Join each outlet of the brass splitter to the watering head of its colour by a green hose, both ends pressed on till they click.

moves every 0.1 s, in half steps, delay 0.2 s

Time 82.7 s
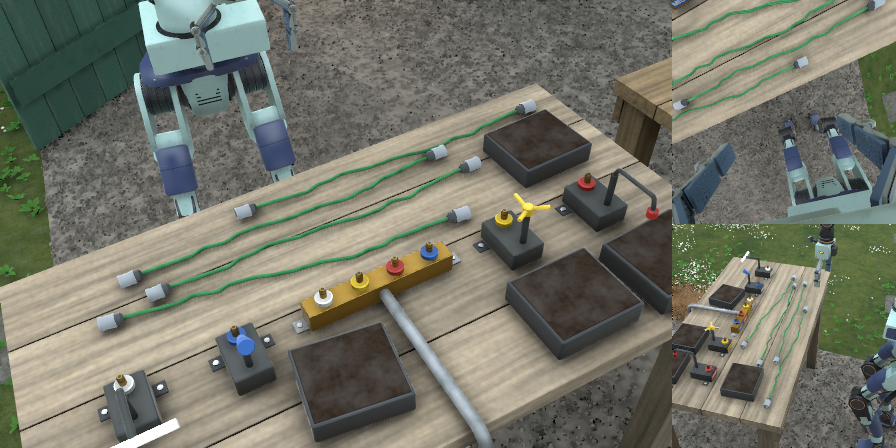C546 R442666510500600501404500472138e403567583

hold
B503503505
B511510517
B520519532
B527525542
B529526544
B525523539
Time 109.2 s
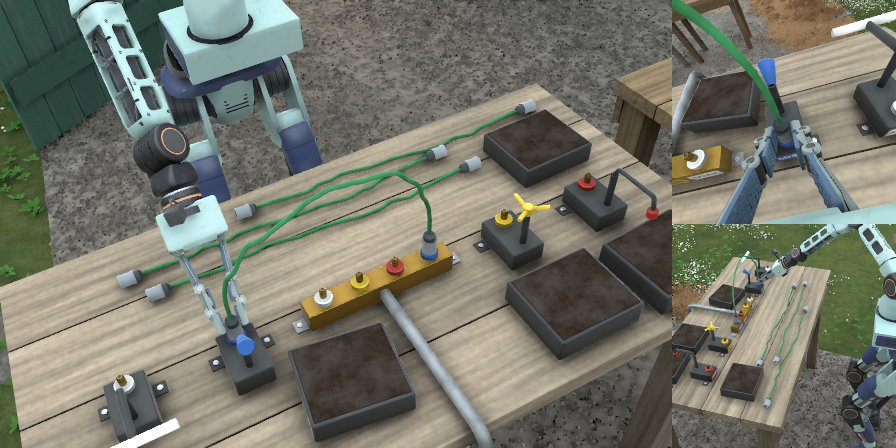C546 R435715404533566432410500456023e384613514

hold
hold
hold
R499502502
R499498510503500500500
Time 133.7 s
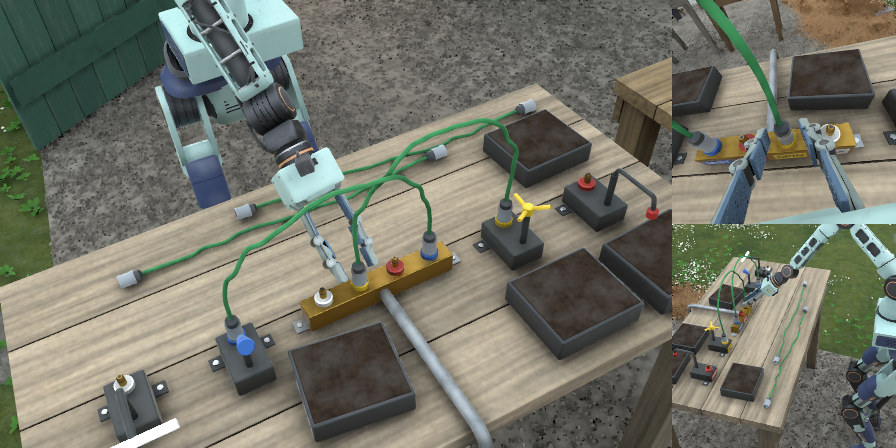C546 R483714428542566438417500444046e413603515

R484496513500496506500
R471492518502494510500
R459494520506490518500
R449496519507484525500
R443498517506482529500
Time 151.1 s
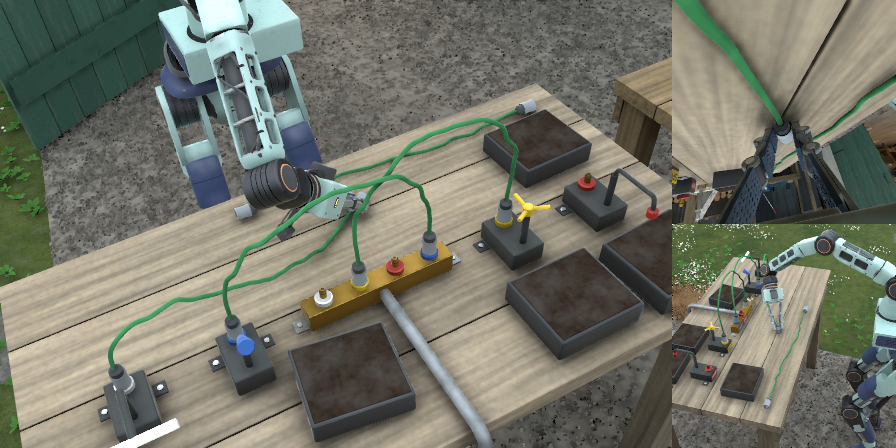C546 R483728478541570558418500557023e434627506

hold
R498486493493498502500
R497472485486494504500
R494466476478490504500
R491470468470486504500
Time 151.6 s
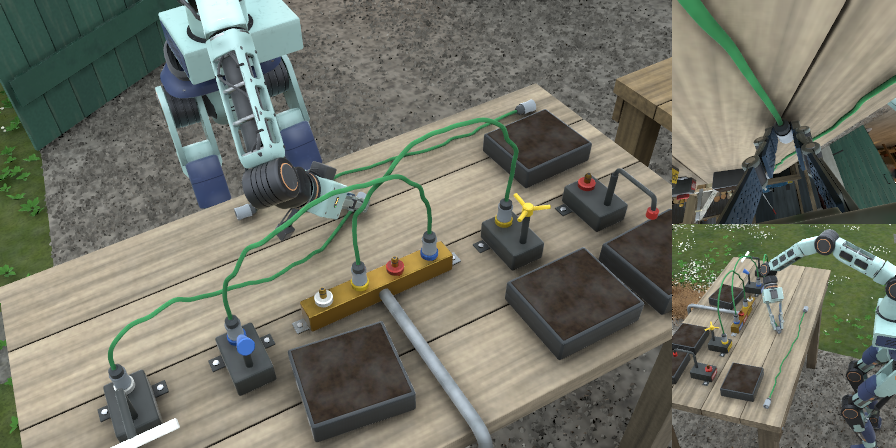C546 R483726477540573556418502557023e434623507

R490472462468486504500
R492476461466486505500
R492478461465486507500
R492480461466486505500
R490480460466486505500
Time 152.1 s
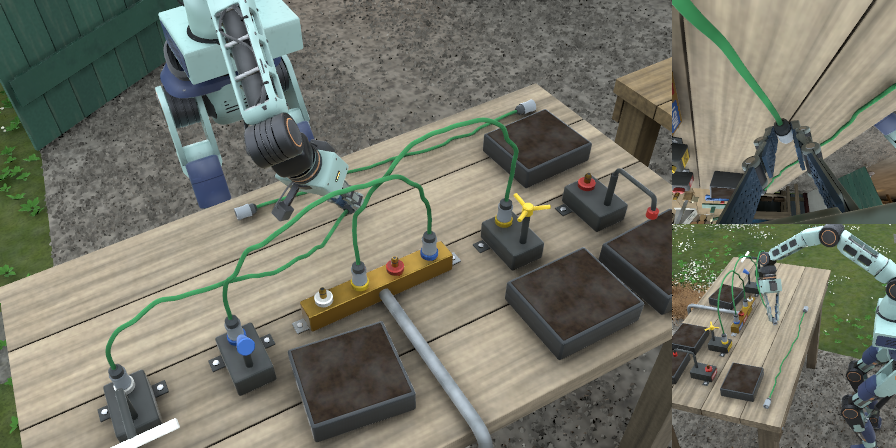C546 R480718468530588537411513543023e436610514

R490482460466486505500
R491482458466486505500
R491482458466486505500
R490484460466488505500
R490484460466488505500
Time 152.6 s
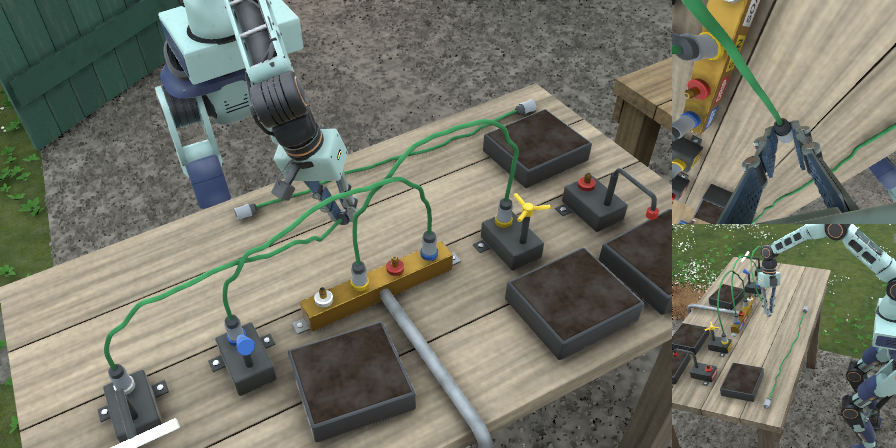C546 R478713456522597511405519525023e438600522

R490484460466486505500
R487486460466486505500
R487488460468486504500
R488486458466486505500
R488488458466486505500
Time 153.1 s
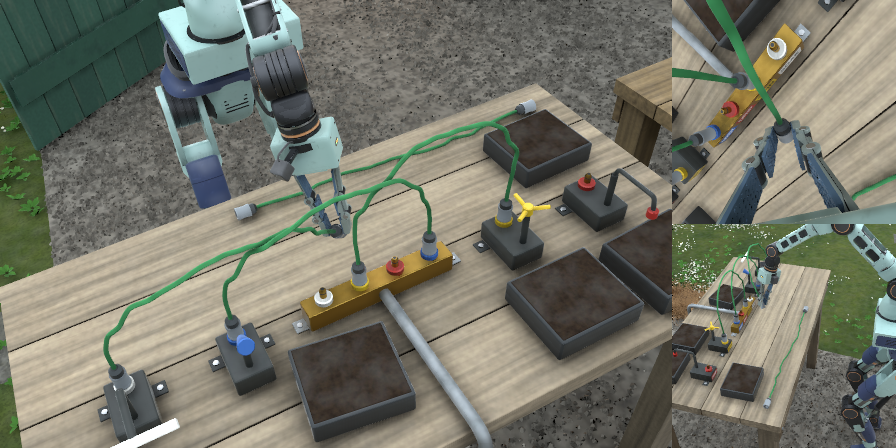C546 R474709444518596479402520504023e438593528

R490488460466486505500
R488490458466488505500
R487490457466488505500
R487494457468486504500
R488496455468486504500
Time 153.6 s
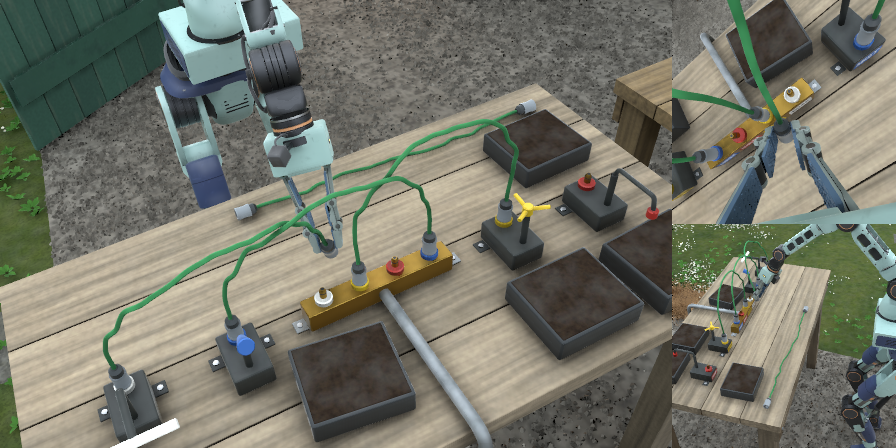C546 R471706433518587455402514488023e437590531

R490500460466486505500
R495504466466486505500
R498508475472488505500
R499508483479492503500
R499504492
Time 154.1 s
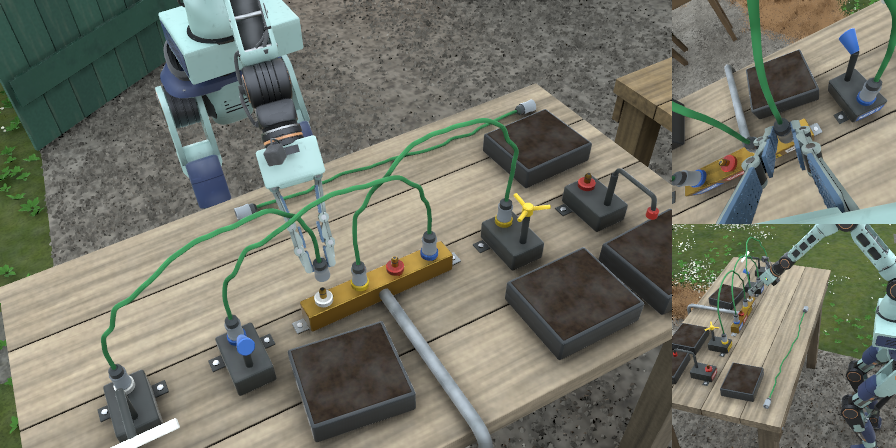C546 R469706422522569432404502471023e435593527

hold
R500500500500500500500
hold
hold
hold
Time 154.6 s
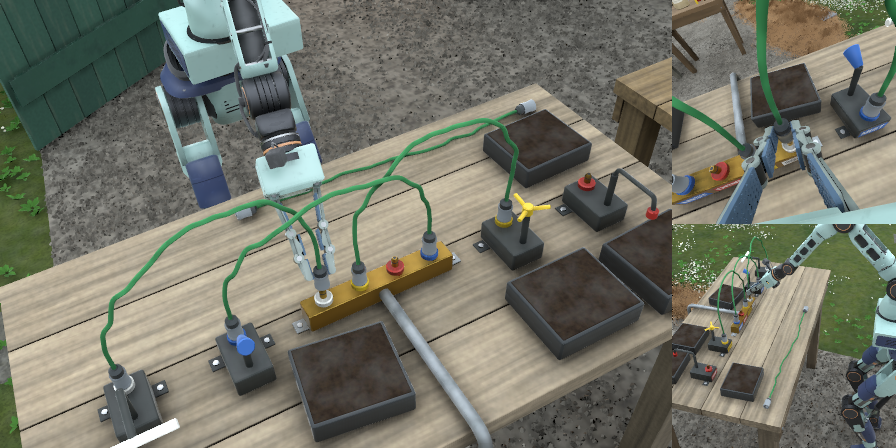C546 R469707421523566429405500469023e435594526

hold
hold
R498504499
R497510500
R497514500
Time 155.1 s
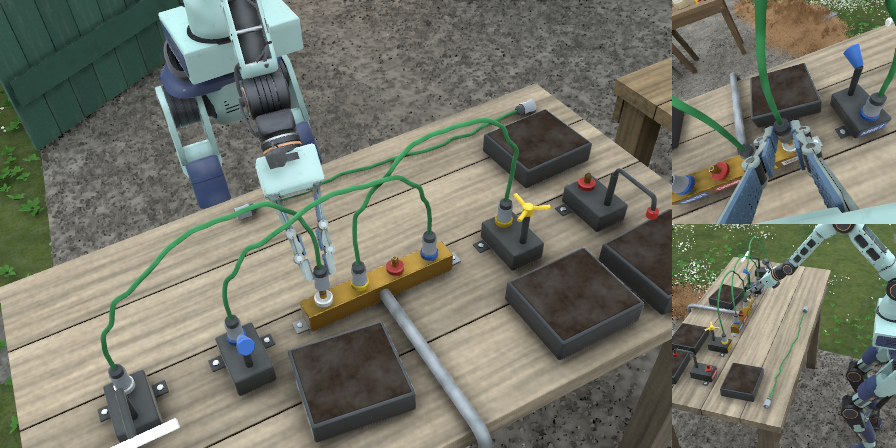C546 R469708421523566429405500469023e435594526

R500516500
R501516498
R500516500
R500516500
R500520500
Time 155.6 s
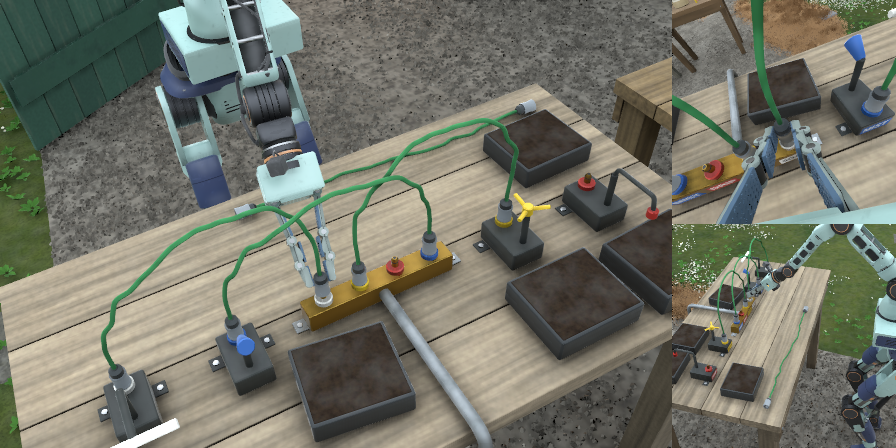C546 R469711421523566429405500469023e435597524

R500526500
R499534502
R499540502
R497548503
R497546503
